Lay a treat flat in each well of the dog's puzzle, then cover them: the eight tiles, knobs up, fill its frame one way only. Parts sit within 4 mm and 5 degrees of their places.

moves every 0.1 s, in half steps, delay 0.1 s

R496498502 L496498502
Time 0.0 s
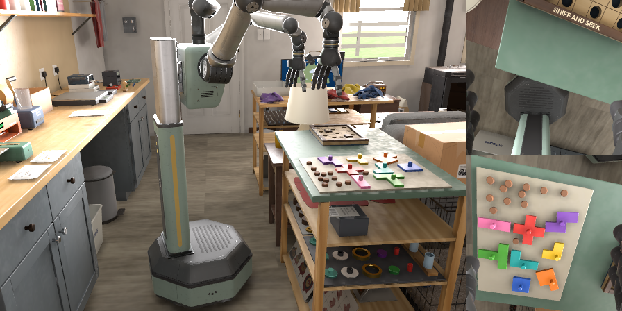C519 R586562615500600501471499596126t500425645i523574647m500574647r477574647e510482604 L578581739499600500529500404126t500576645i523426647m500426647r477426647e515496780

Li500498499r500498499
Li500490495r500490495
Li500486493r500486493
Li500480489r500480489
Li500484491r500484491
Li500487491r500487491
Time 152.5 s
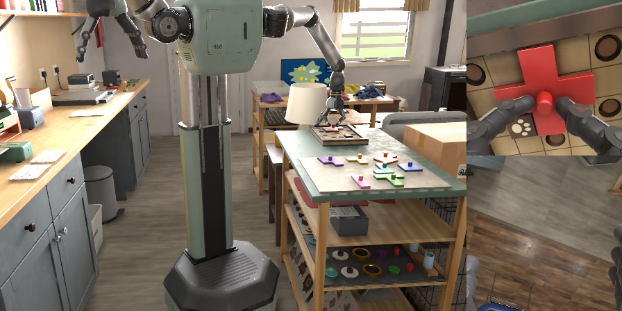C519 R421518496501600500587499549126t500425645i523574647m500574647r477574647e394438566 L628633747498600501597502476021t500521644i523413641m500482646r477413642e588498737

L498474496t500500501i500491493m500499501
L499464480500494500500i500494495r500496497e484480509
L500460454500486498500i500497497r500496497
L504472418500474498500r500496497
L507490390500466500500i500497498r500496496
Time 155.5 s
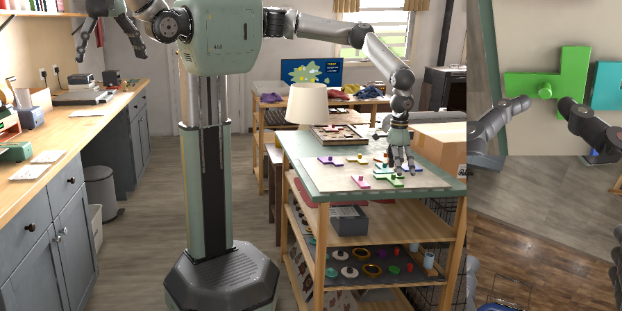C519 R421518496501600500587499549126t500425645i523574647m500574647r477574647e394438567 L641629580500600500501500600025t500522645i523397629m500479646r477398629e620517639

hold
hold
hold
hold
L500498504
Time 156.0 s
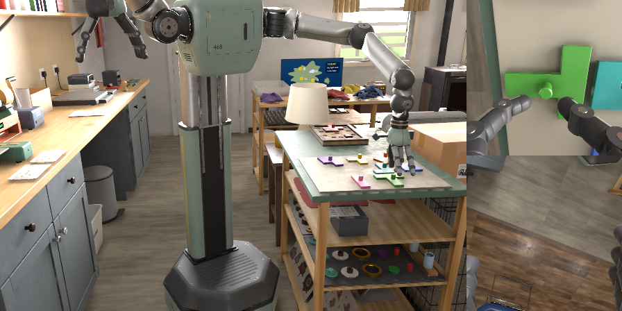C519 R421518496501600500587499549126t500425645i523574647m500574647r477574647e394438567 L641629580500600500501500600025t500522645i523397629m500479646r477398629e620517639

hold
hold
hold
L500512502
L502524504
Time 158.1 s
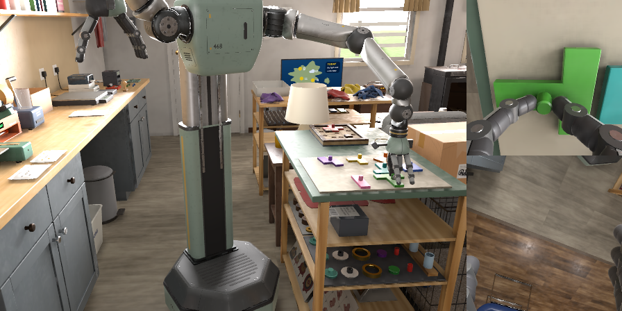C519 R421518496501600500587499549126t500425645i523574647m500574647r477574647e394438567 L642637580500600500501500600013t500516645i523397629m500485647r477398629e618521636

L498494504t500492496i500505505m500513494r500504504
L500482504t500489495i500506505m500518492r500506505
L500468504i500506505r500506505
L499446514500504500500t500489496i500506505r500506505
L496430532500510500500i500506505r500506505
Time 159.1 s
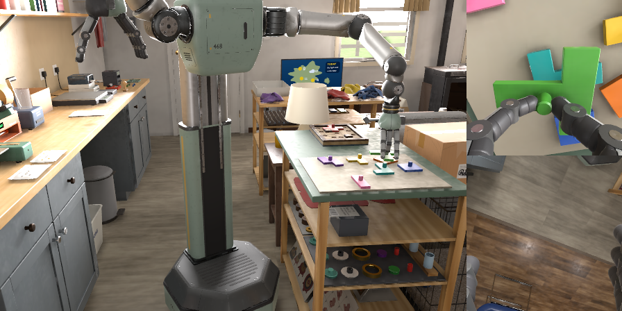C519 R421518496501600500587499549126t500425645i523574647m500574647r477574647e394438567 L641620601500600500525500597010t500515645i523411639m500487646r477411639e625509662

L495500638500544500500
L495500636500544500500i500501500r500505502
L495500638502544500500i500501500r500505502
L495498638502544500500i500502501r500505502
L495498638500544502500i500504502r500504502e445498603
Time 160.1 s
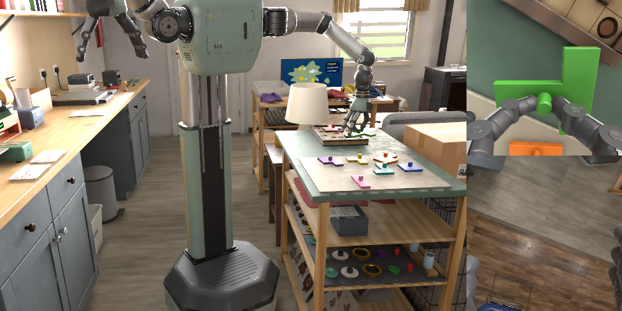C519 R421518496501600500587499549126t500425645i523574647m500574647r477574647e394438566 L639621678500600499589500546010t500515645i523419644m500487646r477422645e602505725

L495500640500544500500i500502501e446474547
L496500630500542500500e456478534
L496504618502540498500e465482526
L496522588502530498500
L497536556500518500500
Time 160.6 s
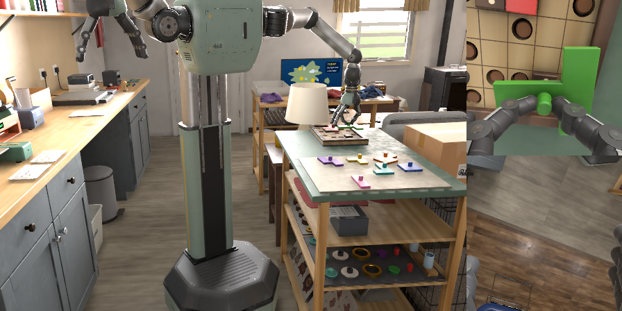C519 R421518496501600500587499549126t500425645i523574647m500574647r477574647e394438566 L639621714500600500600500507010t500515645i523422645m500487646r477422645e588500737

L499534526500508500500
L500524508
L498512500
hold
hold
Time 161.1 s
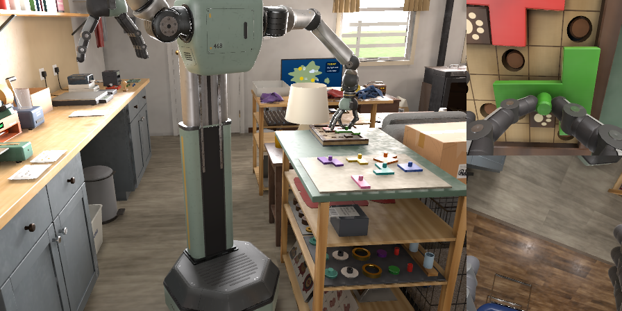C519 R422518496501600500587499549126t500425645i523574647m500574647r477574647e394438566 L638629722499600500600501499010t500515645i523422645m500487646r477422645e590501735

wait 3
L498498500
hold
L496498500
hold
hold
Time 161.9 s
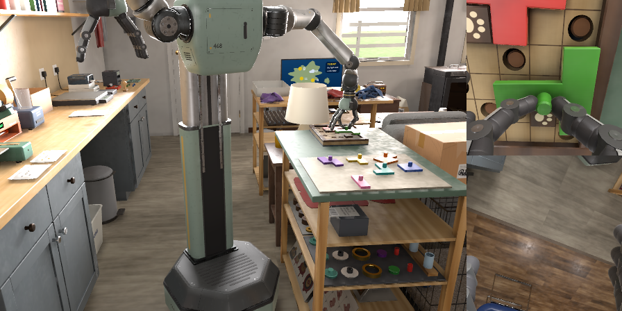C519 R421518496501600500587499549126t500425645i523574647m500574647r477574647e394438566 L638629722500600500600500499010t500515645i523422645m500487646r477422645e590501735

hold
L500498500500504500500
L500500500498508498500
L500502500
L498506502t500492497m500513495
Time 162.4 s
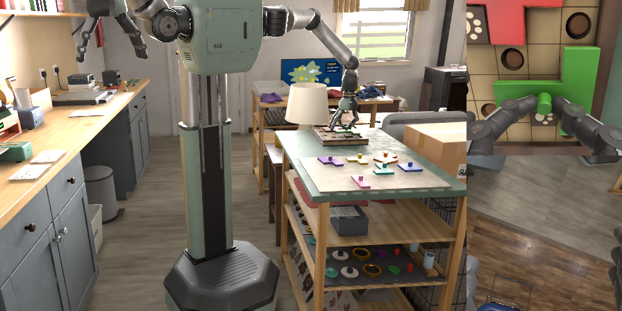C519 R422518496501600500587499549126t500425645i523574647m500574647r477574647e394438566 L638629721500600499600500495010t500515645i523422645m500487646r477422645e590501735

L498508500t500497499m500504499
L498508500t500499500m500501500
L498508500t500499500m500501500
L500508500t500499500
L500506500
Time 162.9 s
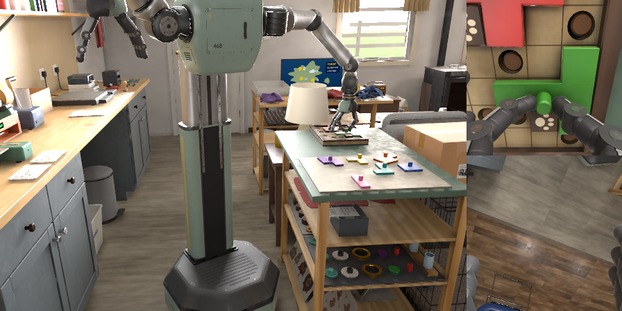C519 R421518496501600500587499549126t500425645i523574647m500574647r477574647e394438566 L638632721500600499600500495013t500516645i523422645m500485647r477422645e591502735

L498504502m500502499
Lt500498499
L498500502500502500500m500503499
Lm500503499
Lt500498499
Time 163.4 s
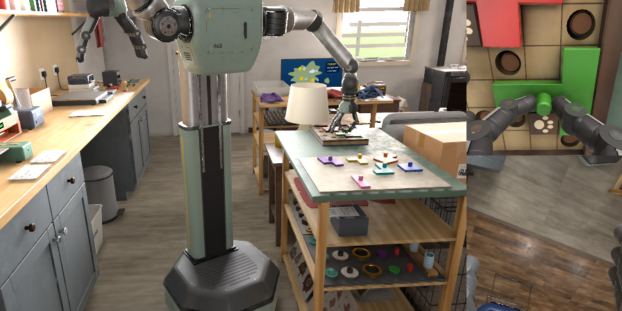C519 R421518496501600500587499549126t500425645i523574647m500574647r477574647e394438566 L639633721500600499600500495013t500516645i523422645m500485647r477422645e592503734

Lt500500499m500502499
L498498500t500504499m500498499
L498496500t500506499i500490495m500496499r500490495
L498496502t500507499i500486492m500494499r500486492
L498496502t500504500i500486492m500496500r500483490
L498488502t500502501i500487491m500497501r500487491
L498476498500496500500i500488491m500499501r500489492
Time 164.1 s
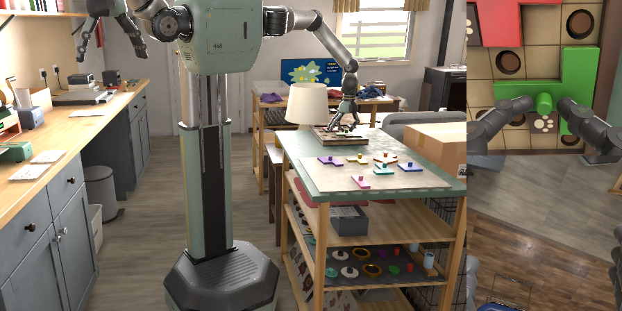C519 R421518496501600500587499549126t500425645i523574647m500574647r477574647e394438566 L639632721500600499600500494023t500522644i523411639m500481645r477410639e592502734

L501464482500488500500i500490492r500492494e485492511
L506460462500476500500r500494495e490496510
L515472433500458500500e508512494
L523488403500440500500e531526477
L528498387500432500500e546528462
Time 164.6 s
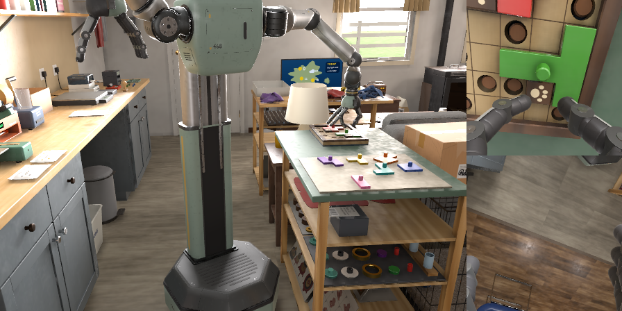C519 R421518496501600500587499549126t500425645i523574647m500574647r477574647e394438566 L640625715501600499600500509025t500522645i523399630m500479646r477398630e590502735

L528500383500426500500r500497498e556528451
L526498381500426500500r500497498e561522441
L526496381500426500500r500496496
L528496383500424500500r500498498
L526500385500424500500r500498498e569494405
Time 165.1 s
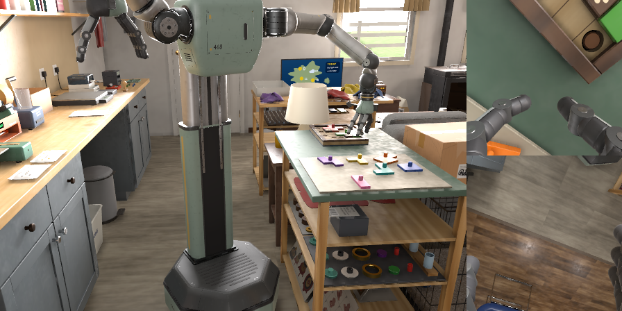C519 R422518496501600500587499549126t500425645i523574647m500574647r477574647e395438566 L648625683501600500573500568025t500522645i523398630m500479646r477399630e605508721

L526506383498426500500r500497497
L524512383498428500500
L521514399500434500500
L518514413500444500500
L511510444498464500500
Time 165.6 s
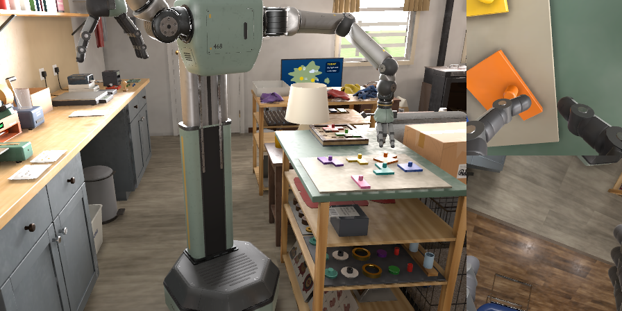C519 R422518496501600500587499549126t500425645i523574647m500574647r477574647e394438567 L656627649500600501507499600025t500522645i523398630m500479646r477400631e621508694

L505504474498482500500r500498498
hold
Lr500496497
hold
L498498500r500497497
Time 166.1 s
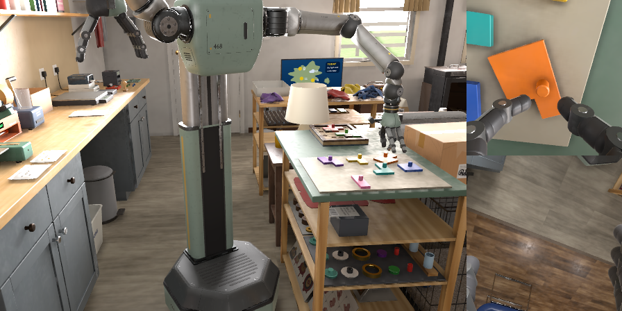C519 R421518496501600500587499549126t500425645i523574647m500574647r477574647e394438567 L658629641500600500489500599025t500522645i523398629m500479646r477400632e623509686

L498500498r500499499
L496510498
L496520500
L496526502
L498526502
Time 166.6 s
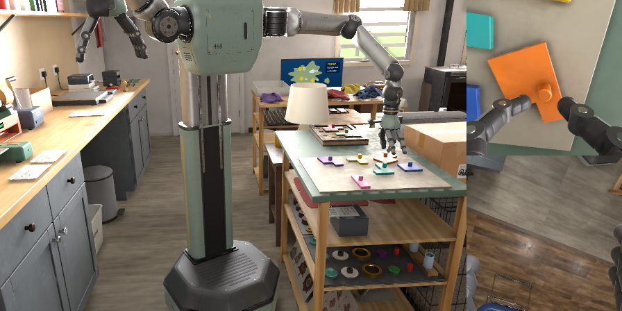C519 R421518496501600500587499549126t500425645i523574647m500574647r477574647e394438567 L657632641500600500489500599025t500522645i523398629m500479646r477397629e623510684

L498520502
L498512500
hold
hold
hold
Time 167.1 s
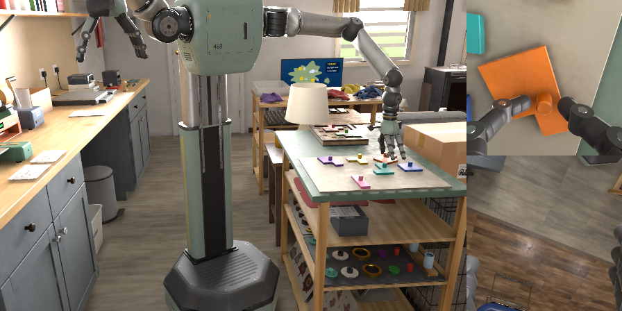C519 R421518496501600500587499549126t500425645i523574647m500574647r477574647e394438567 L657637641500600500489500599025t500522645i523398629m500479646r477397629e623512682

hold
Lt500498500m500501500
L498500500t500495500m500505500
L498500500500498498500
Lt500495500m500505500
L498498502500500500500t500495500m500505500
Lt500495500m500505500
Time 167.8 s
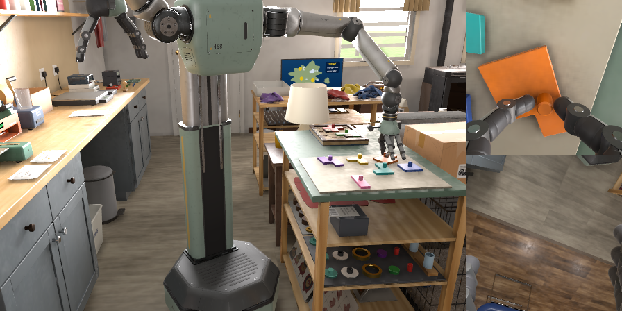C519 R421518496501600500587499549126t500425645i523574647m500574647r477574647e394438567 L657637640501600500488500599016t500518645i523398629m500484646r477397629e623512682

L500496502t500495500m500502500
L500492502t500497499i500500501m500506498r500501501
L498482500t500493496i500504504m500513494r500505505
L496470502t500490495i500506505m500519491r500506505
L493448514500502500500i500508506r500506505
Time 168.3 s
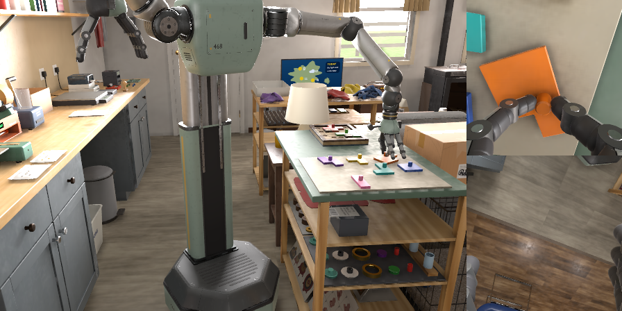C519 R421518496501600500587499549126t500425645i523574647m500574647r477574647e394438567 L657636641500600500488500599012t500515645i523397629m500485647r477397629e623511683

L485432529500506500500t500489496i500507506r500508506
L467440560498510500500i500507505r500505504
L454458590498516500500i500507504r500504503
L443480609498520500500i500507504
L436492619498522502500i500507504e430498613
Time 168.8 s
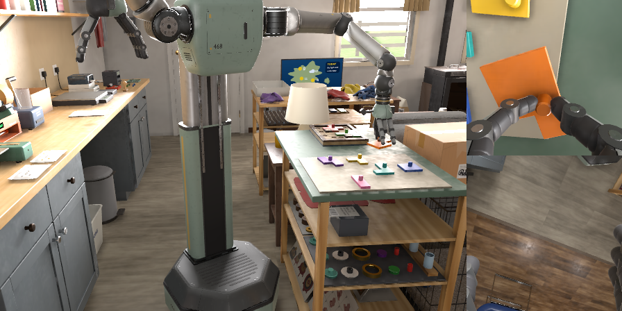C519 R421518496501600500587499549126t500425645i523574647m500574647r477574647e394438567 L651621653501600499496501600010t500514644i523409639m500487646r477410640e616507704

L434500625498522502500i500507504e421498608
L436500619498522500500i500507504e415492596
L436500623498522500500e412484586
L436500623498522502500i500504502r500501500e410480574
L438500615498520502500e415480560
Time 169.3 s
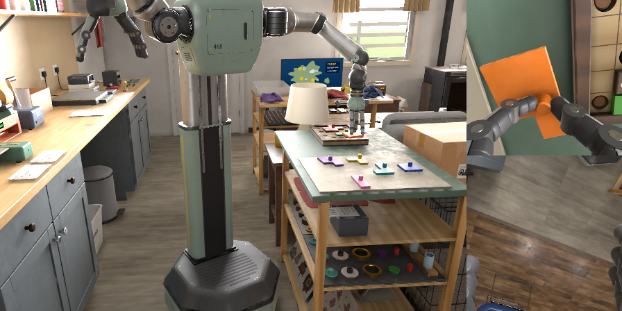C519 R422517496501600500587499549126t500425645i523574647m500574647r477574647e394438566 L634621686500600497518503598010t500514644i523419644m500487646r477411640e594504733

L441506609498520502500
L458522578498516502500i500502501r500504502
L473538551498510500500r500506503
L489536525
L498524510r500505503
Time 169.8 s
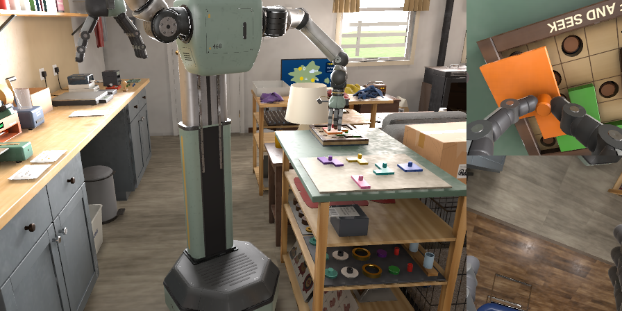C519 R421518496501600500587499549126t500425645i523574647m500574647r477574647e394438566 L621625710498600495533505594010t500514644i523422645m500487646r477415642e578500743

L500510500r500505502
L498502500
hold
hold
L500500500502502502500
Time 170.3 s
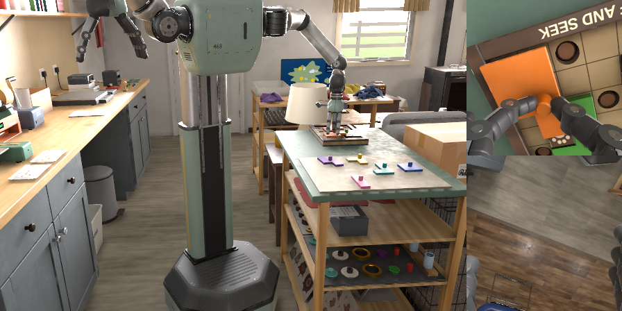C519 R421518496501600500587499549126t500425645i523574647m500574647r477574647e394438566 L620629712498600495533505594010t500514644i523422645m500487646r477422645e579502742

L500500500504502504500
L500502500502502502500
L498504502t500492497m500513495
L498508502t500497499m500505498e500510500
L498510502t500501500m500501500e502514500
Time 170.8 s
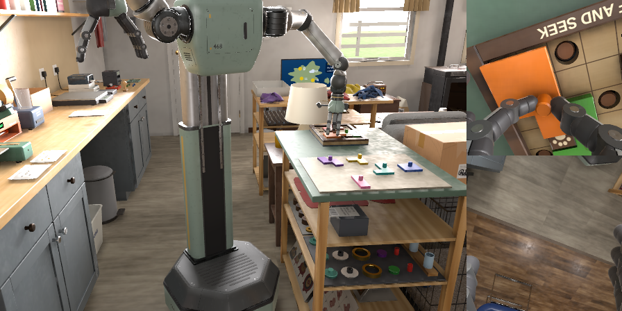C519 R422518496501600500587499549126t500425645i523574647m500574647r477574647e394438566 L620630712497600496534505594010t500514644i523422645m500487646r477422645e581502741

L498510500t500499500m500501500
L498508500t500499500
L498506500
L498504502500498500500m500502499
hold
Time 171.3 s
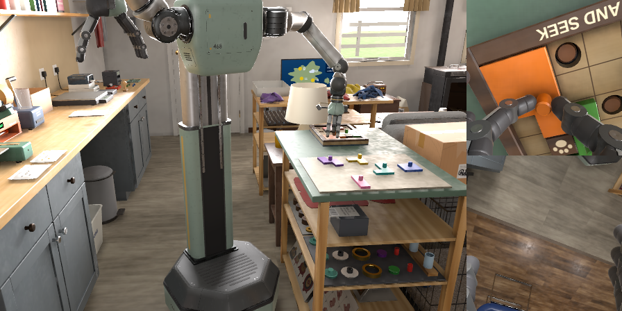C519 R421518496501600500587499549126t500425645i523574647m500574647r477574647e394438566 L620633712497600496534505594013t500516645i523422645m500485647r477422645e582504741

Lt500498499
Lm500503499
hold
Lt500500499m500502499
L498498500t500504499m500498499
Lt500507499i500489494m500495499r500489494
Lt500507499i500483490m500494499r500483491
L498496502t500505500i500483489m500496500r500484490
L498488502t500502501i500487491m500498501r500487491
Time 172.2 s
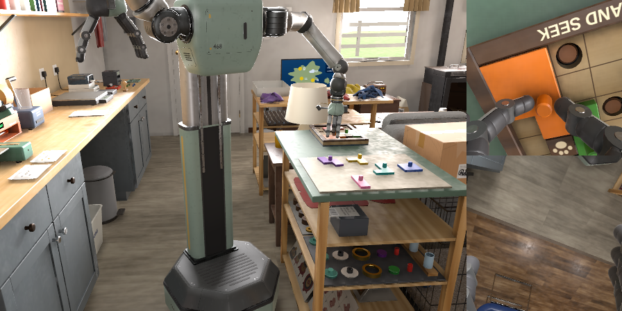C519 R421518496501600500587499549126t500425645i523574647m500574647r477574647e394438566 L620633711497600496534505594021t500520644i523415641m500482646r477414641e582504741

L498478498500502500500i500490492
L497466484500504500500r500491492
L494460466500508500500i500495496
L489470437500516498500
L482488409502522498500r500493494e535510480
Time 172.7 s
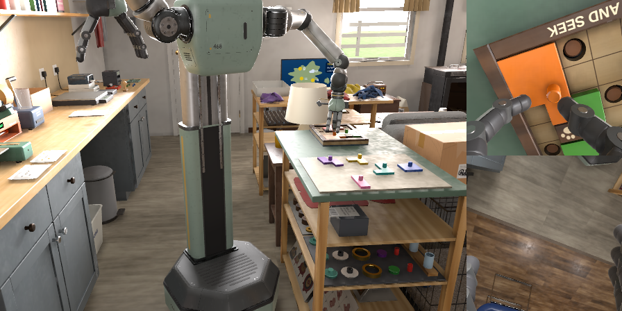C519 R421518496501600500587499549126t500425645i523574647m500574647r477574647e394438566 L620626708497600496537504593025t500522645i523399630m500479646r477402634e581501741

L477496387502528498500r500496496e552516466
L476498381502530498500r500496496e564518455
L470498378500530498500r500499499
L466500380500530498500
L462500384500530498500
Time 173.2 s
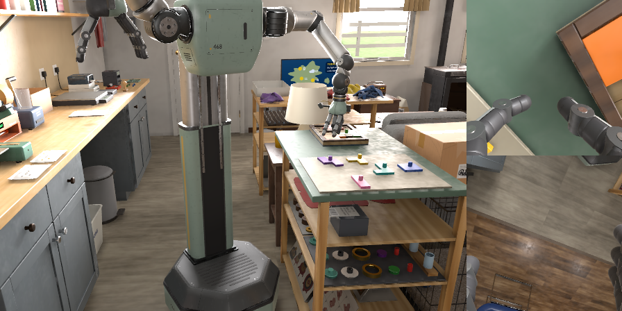C519 R421518496501600500587499549126t500425645i523574647m500574647r477574647e394438566 L614624678498600499559502580025t500522645i523398629m500480646r477397629e595504731

L457500388500530498500
L454506386500530500500
L451512387500530500500
L455514404500526498500
L460514424500520498500
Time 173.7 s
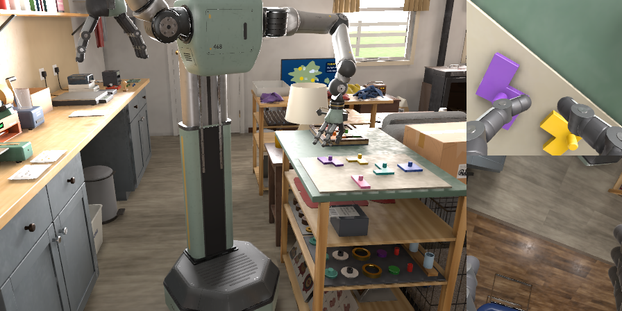C519 R421518496501600500587499549126t500425645i523574647m500574647r477574647e394438566 L603626646499600500580501560025t500522645i523398629m500480646r477397629e617508703

L474510455500512500500
L487504481498506500500
L494500494
hold
L502500502500500500500
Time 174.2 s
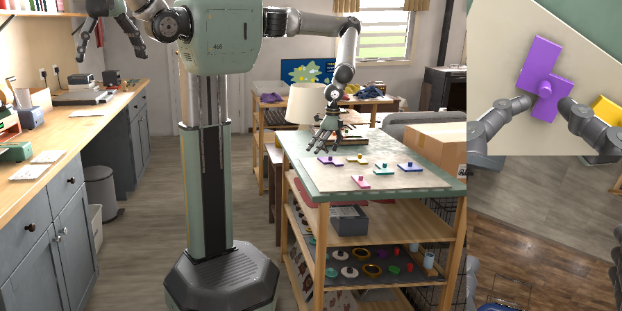C519 R421518496501600500587499549126t500425645i523574647m500574647r477574647e394438567 L596629634500600500586500551025t500522645i523398629m500479646r477397629e622511687

hold
hold
hold
hold
L500498504
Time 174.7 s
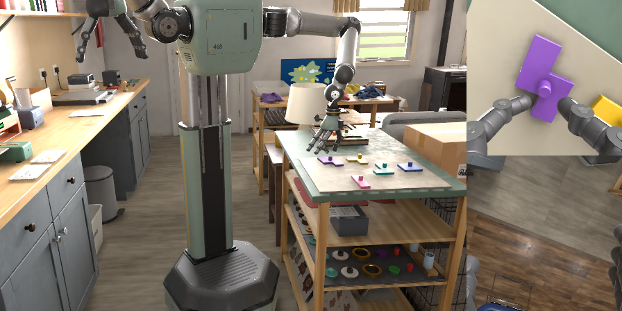C519 R421518496501600500587499549126t500425645i523574647m500574647r477574647e394438567 L597629634500600500586500551025t500522645i523398629m500479646r477397629e622511687

hold
hold
hold
L500510500
L498524500
